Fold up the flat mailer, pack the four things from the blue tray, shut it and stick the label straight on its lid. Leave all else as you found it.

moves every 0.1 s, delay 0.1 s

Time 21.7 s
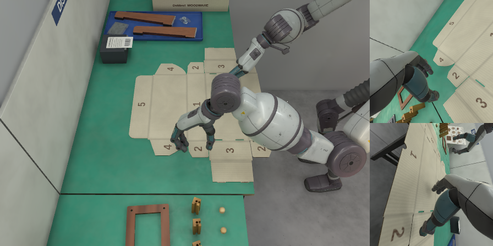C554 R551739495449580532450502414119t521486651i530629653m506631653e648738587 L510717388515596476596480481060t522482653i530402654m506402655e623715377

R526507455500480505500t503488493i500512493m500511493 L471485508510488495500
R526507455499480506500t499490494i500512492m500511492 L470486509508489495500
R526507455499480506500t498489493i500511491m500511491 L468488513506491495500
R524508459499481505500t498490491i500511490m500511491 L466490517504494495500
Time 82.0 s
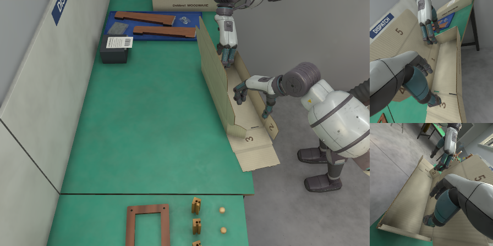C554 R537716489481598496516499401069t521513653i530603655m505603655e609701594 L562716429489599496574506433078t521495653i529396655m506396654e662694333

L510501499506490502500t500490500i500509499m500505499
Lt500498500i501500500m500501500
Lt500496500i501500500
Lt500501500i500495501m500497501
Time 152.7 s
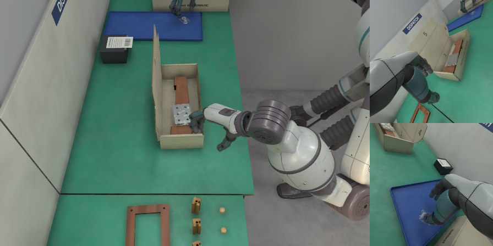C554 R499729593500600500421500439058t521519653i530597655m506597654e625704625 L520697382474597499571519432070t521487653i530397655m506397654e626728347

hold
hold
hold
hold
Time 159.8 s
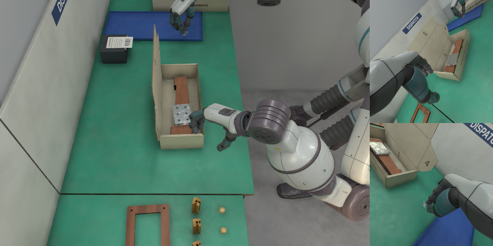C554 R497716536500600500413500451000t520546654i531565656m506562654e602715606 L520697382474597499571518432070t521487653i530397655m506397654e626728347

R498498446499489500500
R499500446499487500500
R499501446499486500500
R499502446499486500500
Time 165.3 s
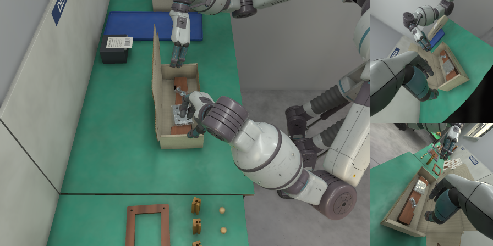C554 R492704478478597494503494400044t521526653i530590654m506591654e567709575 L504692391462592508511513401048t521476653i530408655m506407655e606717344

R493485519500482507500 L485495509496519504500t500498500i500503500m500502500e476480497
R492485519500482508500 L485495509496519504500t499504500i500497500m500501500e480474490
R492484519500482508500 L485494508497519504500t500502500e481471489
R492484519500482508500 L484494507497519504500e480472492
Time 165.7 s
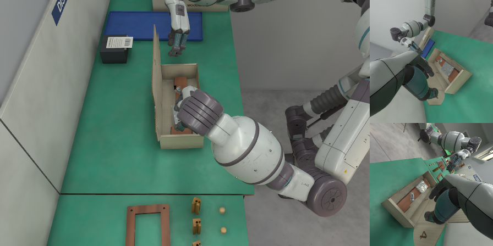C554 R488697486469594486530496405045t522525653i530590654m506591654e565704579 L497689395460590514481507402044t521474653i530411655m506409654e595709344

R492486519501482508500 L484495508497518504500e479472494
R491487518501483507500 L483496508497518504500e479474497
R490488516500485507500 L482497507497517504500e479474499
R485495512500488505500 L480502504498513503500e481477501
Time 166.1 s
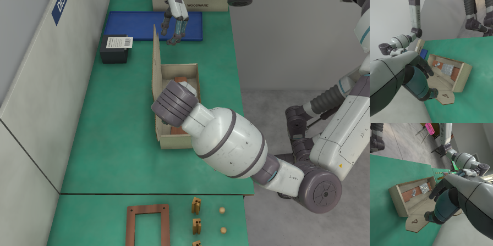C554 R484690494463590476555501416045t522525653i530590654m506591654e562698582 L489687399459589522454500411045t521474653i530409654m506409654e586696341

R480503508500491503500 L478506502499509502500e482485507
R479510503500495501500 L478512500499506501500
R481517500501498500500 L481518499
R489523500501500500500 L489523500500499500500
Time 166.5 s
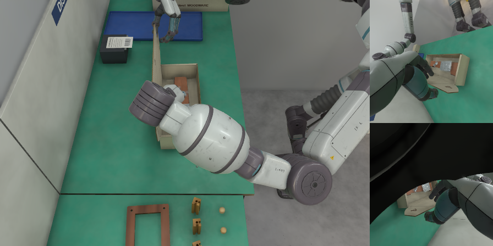C554 R476692497463588471564502423045t522525653i530590654m506591654e559695580 L480691400461588525442498418045t521474653i530409654m506409654e578690343

R498524500500502500500 L498523500
R502515500 L502515500500498501500
R501504500
hold
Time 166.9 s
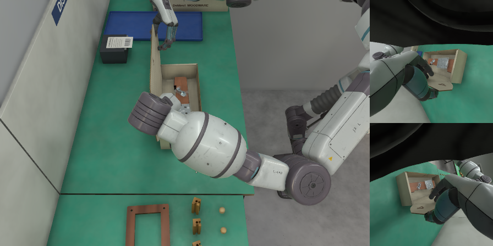C554 R474700497463588472563502423045t522525653i530590654m506591654e560698579 L478699400460588525444498417045t521474653i530409654m506409654e579693345

L500501500
hold
hold
R506500496501512501500t500503500i500497500 L505500504499488500500t500497500i500503500
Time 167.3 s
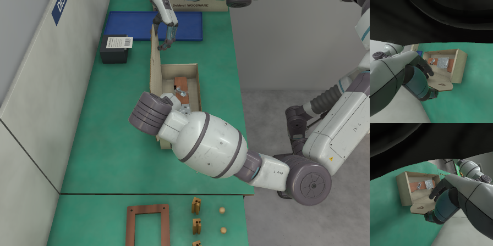C554 R474700497463588472563502422045t522525653i530590654m506591654e561698579 L478699400460588525444498417045t521474653i530409654m506409654e579693345

R510500492502524501500t500504500i500496500 L509500508498477500500t500496500i500504500
R513499491502527501500t500500501i500496500 L512500510498473501500t500500501i500504500
R512499489501527501500i500496500 L511500512498473502500i500504500
R510500486501526501500i500496500 L509501514498474501500t500499500i500504500
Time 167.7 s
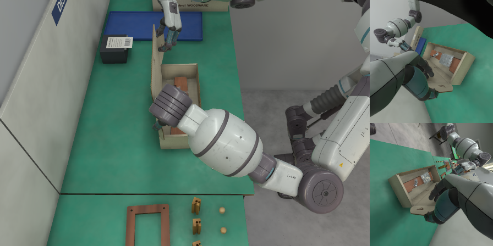C554 R478700495455589489535506406045t521523654i530586654m506591654e565702583 L482699402454589507474495404045t521476654i530413654m506409654e587696340

R508501484501524501500t500503499i500496500e505512495 L507501516498476501500i500504500
R507501482501522501500i500496500 L506501518499478501500i500504500
R506501481502520500500t500503499i500496500 L505501520499481500500t500497499i500504500
R505500483501515499500t500502500i500496500 L503500517500486498500i500504500
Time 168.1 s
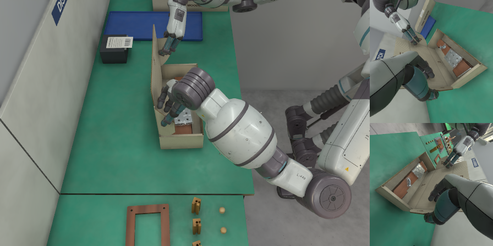C554 R481700489454588507500508400044t521521653i529581654m506591654e568706581 L485699408454588488509492401044t521478654i530418654m506409654e593699338

R503500488499509497500i500496500 L501500512501491497500i500504500
R501500495498502494500i500496500 L501499505502498495500t500497500i500504500
R500499501497496492500i500495500 L501498500504504492500t501497500i500504500
R499499503496493492500i500495500 L499498497505507491500i500504500
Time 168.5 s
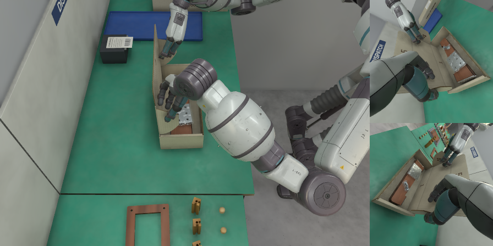C554 R483700486461591511490508401043t521520653i529577654m506591654e566707577 L486699411461591486518493402042t521479653i530423654m506409654e590700340

R498499504495493491500i500495500 L499499496505507491500i500504500
R498499504495493491500i500495500 L499499496505507491500i500505500
R499500504496493492500i500495500 L499499496504506492500i500505500
R499500502498496495500i500495500 L499500498502504495500i500505500
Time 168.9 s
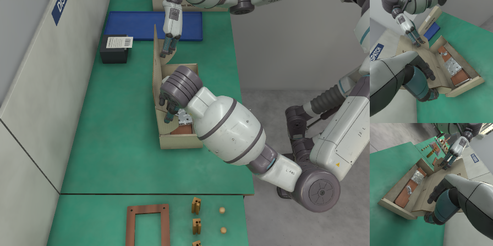C554 R483700487472596501502502400040t521520653i529570655m506591654e564705576 L486699410473596497507499400040t521479653i530428655m506409654e586698342

Ri500495500 Lt500498500i500505500
R500500500500500499500t501509499i500497499m500498500 Li500505500
Rt501516498i500495497m500496499 L500500500t500491499i500502499m500502500
Rt502520497i500493496m500495499 Lt501484498i500505497m500504499
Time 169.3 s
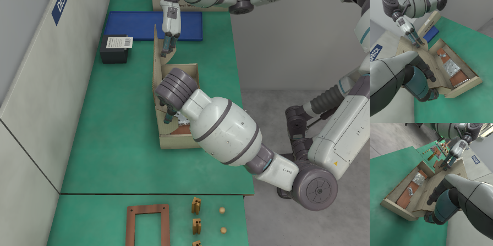C554 R483700487475597499504500400034t521523653i529565654m506590654e563704576 L486699410475597499504500400037t521479654i530434655m506409654e585698343

Lt501479497i499507496m500505499
Rt501514497i500494498m500495499
Rt500511498i500495500m500495500 Lt500486497i500506498m500505499
Ri500496500 Lt500489497i500505499m500505499
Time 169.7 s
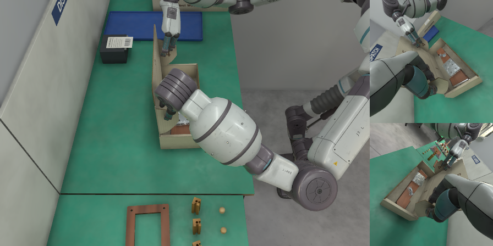C554 R483700487476597499504500400014t523537652i529558651m506584653e563704576 L486699409475597499504500400015t522463652i529441651m506414653e585698343

Rt500510498i500495499m500496500 Li500505500m500505500
Rt500512497i499493498m500496499 Lt501490498i500506500m500504500
R501500499500500501500t501513497m500496499 L501499501t501489498i500506499m500503500
R507503499500500506500t501514497i499493498m500497500 L507503501500500506500t501486497i500507498m500504500
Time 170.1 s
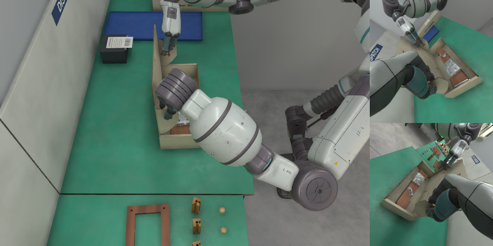C554 R483700487475597499504500400010t522537652i529556652m506579653e563704576 L486699409475597499504500400011t522463652i530444653m506420653e585698343

R515507500500500513500m500497500 L515508501500500513500t501484496m500504500
R521510500500500517500t501515496 L521510501500500517500
R521512499500499518500 L521512501500500518500
R518513499499499518500 L518514500500500518500
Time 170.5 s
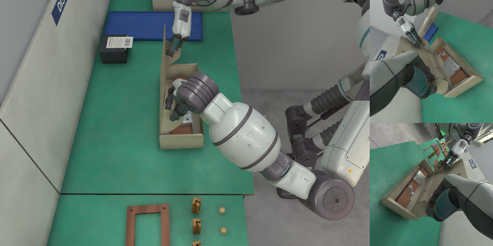C554 R489702488457590499503501400008t522537653i529555652m506576653e571710581 L492701410457590498505500400009t522463653i530444653m506424653e595702338

R517514500499499518500 L517516501500501518500i499506497
R517516500500499518500 L516517501500501518500
R516517500500500518500 L515519500500500518500
R515518500500500518500 L514520500500500518500
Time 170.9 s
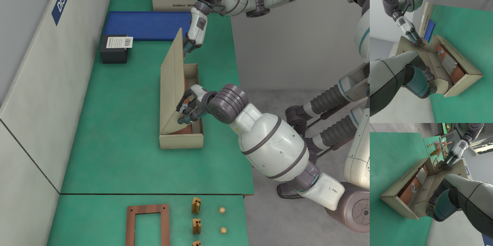C554 R495707488435576498504501400008t522537653i529556652m506575653e586718589 L499705410435576497505500400008t522463653i530444652m506425653e615707331

R514518500500499518500e545522509 L514521500499501518500
R513519500500499518500e546521507 L512521499499501518500
R512519501500500518500 L511522499500500518500
R510520501500500519500 L510523499500500518500
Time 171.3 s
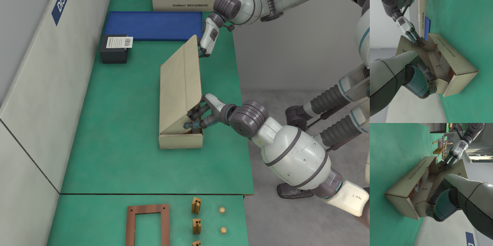C554 R500714489418557497504501400008t522537653i529556652m506575653e604727594 L504712410417556497504500400008t522462652i530444652m506425653e636713330

R509519501500500519500 L509523499499500517500e543514509
R507513501500500513500 L506516499499500512500e529510507
Rt501516496i500493497m500498500 Lt504486497i499507497
hold
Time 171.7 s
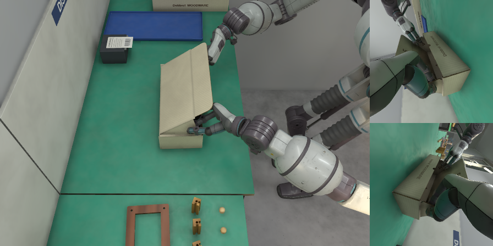C554 R503720490408538497503501400008t522537653i529556652m506575653e622733596 L506718409407538496504500400007t521462652i530444652m506425653e652719333

R500500499 L500503501
hold
Rt501509498i500496498 Lt502492498i500504498
Rt500501500i500499500 Lt500499500i500501500
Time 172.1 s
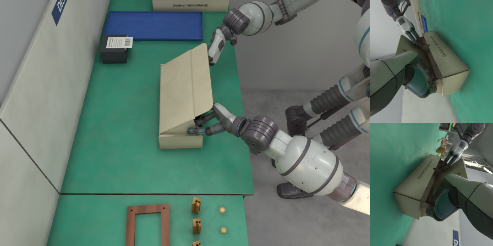C554 R503720490407538497503501400007t522538653i529556652m506574653e622733596 L507718409407538496504500400007t521462653i529444653m506425653e653719333

Rt500499500i500501500m500501500 L500502500t500501500i500499500m500499500
Rm500502500
Rt500500499i500501500 Lt501500500i500499500m500498500
Rt500500499i500502500m500502500 Lt501500500i500498500m500498500
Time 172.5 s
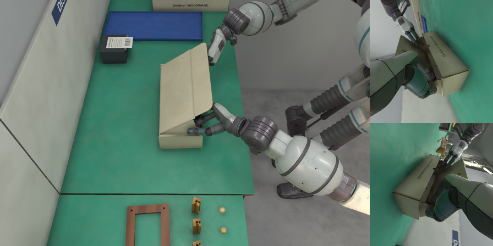C554 R503720489407538497503501400011t522535653i529557652m506575652e622733596 L507719409407538496504500400011t520464653i529443653m506424653e653719333

Rt501497499i500505500m500505500 Lt501504499i500495500m500495500
Rt501494500i500515503m500510501 Lt502508499i500487501m500491501
Rt501490500i500519502m500513501 Lt502512500i500483502m500488502
Rt500490501i501520502m500510502 Lt500508500i500481501m500491501
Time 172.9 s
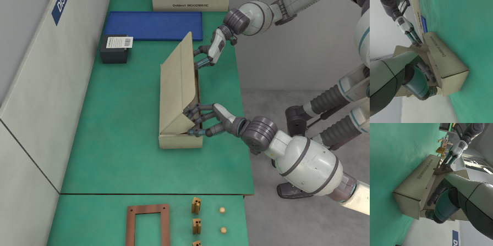C554 R503720489407538497504501400024t522530653i529566654m506582653e622733596 L507719409408538496504500400024t522469652i529434653m506417653e653719333

Rt500496500i501517500m500505501 Lt500502501i500483501
Rt500501500 Lt499498501i500488501m500499500
R500499503t500504500m500499500 L500499497t500497500m500501500
R500497509t500504500m500498500 L500497492t500497500m500502500
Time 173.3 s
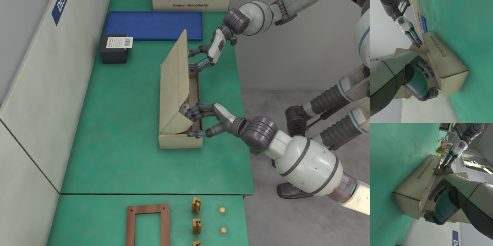C554 R503720489407538497504501400042t522525653i530586655m506589654e622733596 L507719409408538496504500400041t522474653i530415655m506410654e653719333

R500497511t499504500 L500497490m500503500
R500498506m500498500
hold
hold
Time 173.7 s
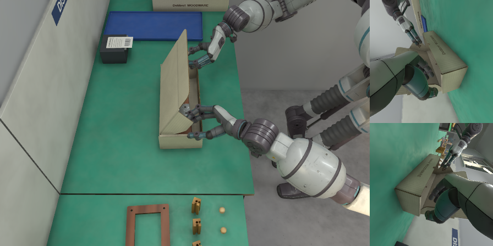C554 R503719493407538497504501400037t521529653i530587655m506587654e623731599 L507718406407538496504500400038t522471653i530414655m506413654e654716331

hold
R515497501t500496500i500504500m500504500 L515497499t500503500i500497500m500497500
R529494504t500492500i500508500m500508500 L528494497t500506500i500493500m500493500e527491494
R526492517t500489500i500510500m500511500 L527491487t500509500i500490500m500490500e528482488
R514491530t500489500i500511500m500511500 L516491474t500511500i500489500m500489500e522471480
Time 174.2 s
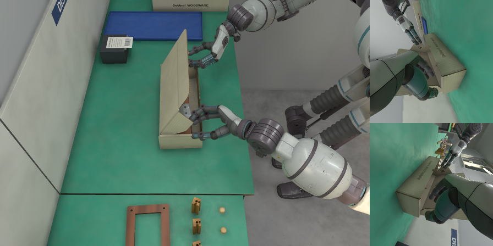C554 R509718493407538497504501400044t521526653i530590655m506590654e627730601 L512717406408538496504500400043t522474653i530411655m506410654e660714329

R502491540499499499500t500489500i500511500m500511500 L503493463t500511500i500489500m500489500e516461474
R494487542498499496500t500489500i500511500m500511500 L494495458500500498500t500512500i500489500m500489500e508460475
R488475532495499490500t500488500i500511500m500511500 L485495464501500491500t500512500i500489500m500489500e487463477
R486465518492498484500t501488500i500511500m500511500e470460524 L479495475501499485500t500512500i500489499m500489500
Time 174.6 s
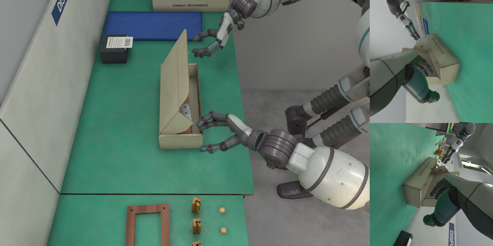C554 R512713509408540496504499400071t521513653i530604655m506604654e633716618 L516713392408539497504500400070t522487653i530397655m506396654e667698320

R486466510492497483500t500488500i500511500m500511500e469468515 L476495483500499484500t500511500i500489499m500489500
R488471507492498485500t500488500i500511500m500511500e474476509 L478498487500499485500t500511500i500489500m500489500e462463483
R490473506493498487500t500490500i500511500m500511500 L481498489501499485500t500511500i500489500m500489500e464469488
R491472505493498487500t500490499i500509499m500511500 L483496490501499486500t500511499i500493501m500489500e467492499
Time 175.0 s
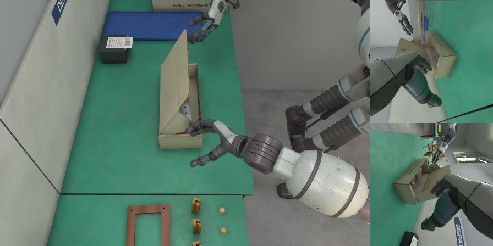C554 R507700515420559487506486401101t521497653i530619655m506618655e621701626 L507713383419558497505501400099t521501653i530382655m506382654e652684311

R490473505492498487500t501492499i500507499m500508500 L482496491501500486500t500508498i500495500m500491500e468513508
R489474503492498487500m500505500 L481498492501500486500i500495499e466522513
R487474498490499486500 L479498493501500485500e462524516
R485474492488499484500 L479499495501499484500e457522519
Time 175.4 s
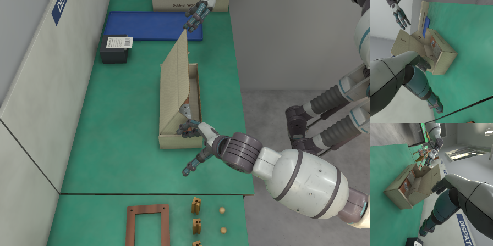C554 R504689516432570479505476403119t521487652i530629654m506629655e611696626 L501712379431572498505502400119t521513652i530374655m506371655e638686313

R483477483486500483500 L479498497500499485500e457514518
R483480475485502484500 L480498499500499487500
R483484469484502485500 L482499501500499488500
R484485467483503485500 L484499502500499488500
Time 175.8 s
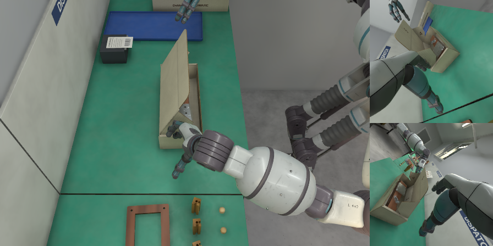C554 R497678508453580463496456410119t522486652i530630653m506630655e596697617 L492712377451587499507502400119t521514651i530371654m506370655e619692320

R483486467483503485500 L485498502500499489500
R483486467483503485500 L485499503500499489500
R484487467483503485500 L484499503500499489500
R484487467484503485500 L484499503500499489500
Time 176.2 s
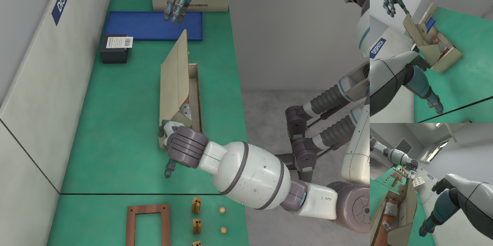C554 R491671493471578445479438424119t522486652i530630653m506630655e585703604 L486712378467594499508501400119t521514651i530371654m506370655e604692326

R485489466485503487500 L484499503500500490500
R487490463486503489500 L484500503500500490500
R493494458490502492500 L484500503500499489500e471488514
R499498453494501495500 L484499502500499489500e471485514
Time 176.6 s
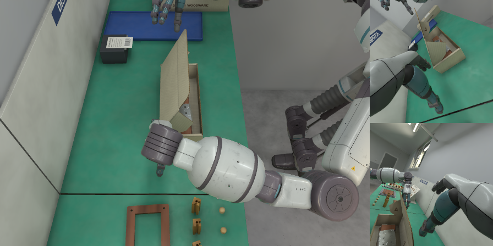C554 R485666476485569429462430440119t522486652i530630653m506630655e576708591 L479712379483599500508501400119t521514651i530371654m506370655e590690334

R504501450 L485499502500499489500
R508503451 L485500504500499489500
R516506463e497507487 L486500509500499490500
R525510479e508510499 L488500516499500492500
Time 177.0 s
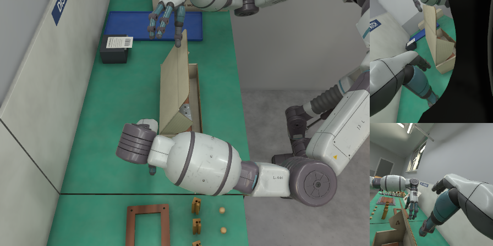C554 R487666455488566426458429444119t522486652i530630653m506630655e570710579 L473712380501600501510500400119t521514651i530371654m506370655e577685341

R529515492e517513506 L492502527499500493500
R529517499e521515509 L496502538500500494500
R527520501e522515510 L498504544500500495500
R525523500e523515510 L498505546499500496500
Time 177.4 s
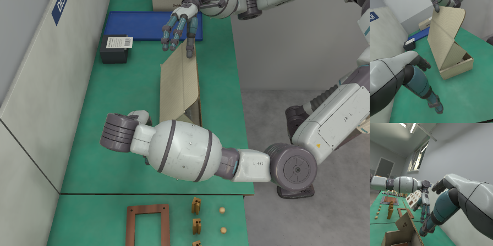C554 R498672450487566426458428444119t521486652i530630653m506630655e575715580 L470713391513599501510500400119t521514651i530371654m506370655e568684351

R523524499e523514509 L498505548500500496500
R522525500 L499505549501500496500
R521526501 L499507548500500496500
R519527500 L499507548500501497500
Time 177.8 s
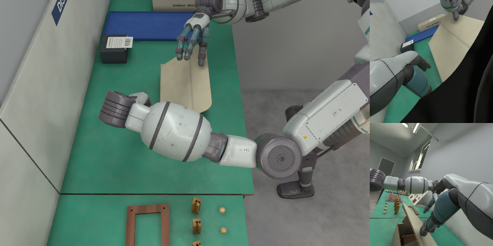C554 R508682450487566426458429444119t521487652i530630653m506630655e585721584 L469715412519598501510499400119t521514651i530371654m506370655e562687361

R517528500t502498499 L499509548500501497500
R515530500 L500510547500500497500
R513531500t502497499 L500510546501499497500e490505524
R511531500 L500511546501500497500e491504524
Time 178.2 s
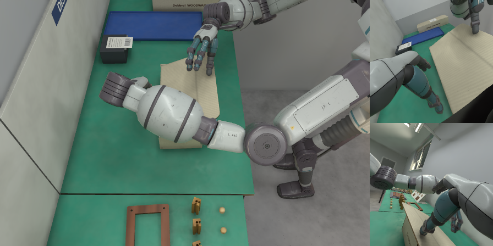C554 R516694450487566426458429444119t521488652i530630653m506630655e595726587 L468719433525597500509498400119t521514651i530371654m506370655e556690373

R509532500 L502519540500500497500
R507532500t501497499 L505528532500500498500
R504522500 L504523518
hold
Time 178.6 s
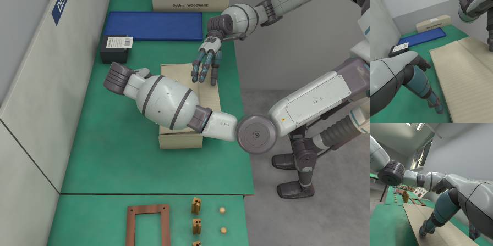C554 R520706450487566426458429444119t522487652i530630653m506630655e603730589 L469725449529596500509498400119t521514651i530371654m506370655e553693382

Rt501499499 L500500499501500500500
hold
Rt500503500 L500500501
Rt503504501
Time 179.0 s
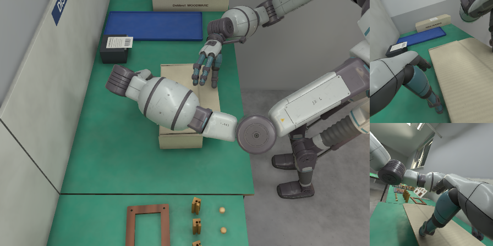C554 R520710450487566426458429444119t523486651i530630653m506630655e604731589 L470730452529596501509498400119t521514651i530371654m506370655e553694383

R499504500501503499500t503505502
R496510500504508496500t500504501
R494514499506512494500t498502500 L500500499
R492514499507514494500t497501500
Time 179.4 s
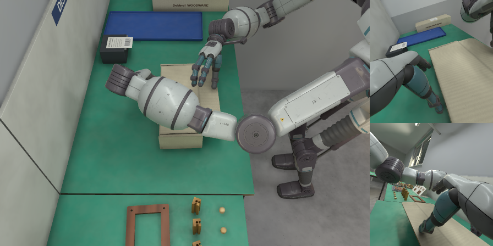C554 R520712451485568429453432444118t525491652i530630653m506630655e606732588 L469729452529596501509498400119t521514651i530371654m506370655e553694383

R492515500508514494500t497500500
R491516500508513495500t496499500
R490518499508512496500t495498499
R489519499508511497500t494498499
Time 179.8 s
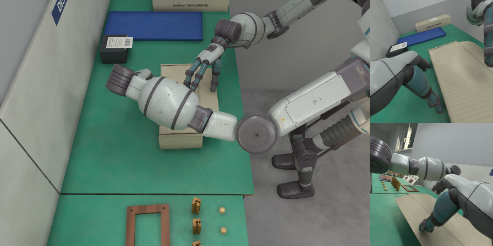C554 R516718451480578441436443448115t526494653i530630653m506630655e610741576 L470729452529596501509498400119t521514651i530371654m506370655e553694383

R489518498509508499500t493498499
R489517497510506500500
R488512495512503501500t492498499 L501501500
R487502492515500501500 L505503501
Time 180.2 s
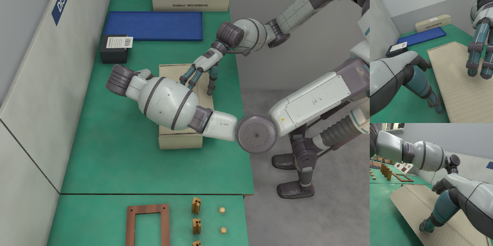C554 R512725451477586455427454450116t524494652i530630653m506630655e610744566 L470729452529596501509498400119t521514651i530371654m506370655e553694383

R487492492516499502500t493500500 L506504501
R489483492516498502500 L504504500i503500500
R490480493516497502500t493505500 Li504500500
R490479493515496502500t494505500 Lt502500500i504500500
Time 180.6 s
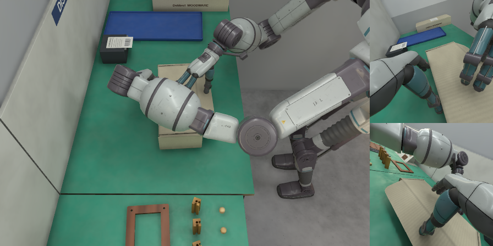C554 R508722448476594475427466441119t522488651i530630653m506630655e595740559 L471729452529596502510499400119t520513651i527370653m506370655e554695382

R492481493514495503500
R494484492513492505500t500501500 Li502498499
R495488492512490508500t502500501 Li502497499
R496491492511489510500t503500501
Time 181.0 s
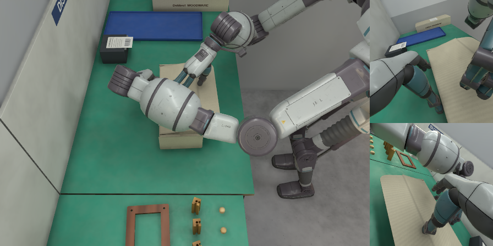C554 R504714446472596494433476429117t516492651i530630653m506630655e578730555 L471730452529596502509499400119t522514651i530372654m506370655e555696382

R498494494509491509500t503500501
R499497497504495504500t503500500 Li501497499
Rt503498500
L501501500
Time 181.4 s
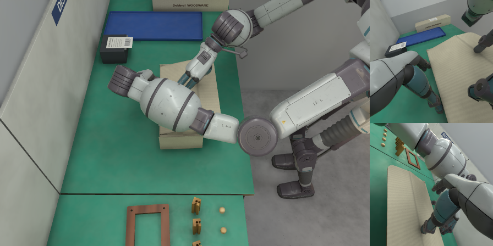C554 R502711444462592502445479419118t520491652i530630653m506630655e573725555 L471730452529596502509499400119t522514651i531371654m506370655e555696382

Rt502499500
Rt502501500 Li500498499
Rt503501500 Lt499501499
Lt499503498
Lt499503499i500497499
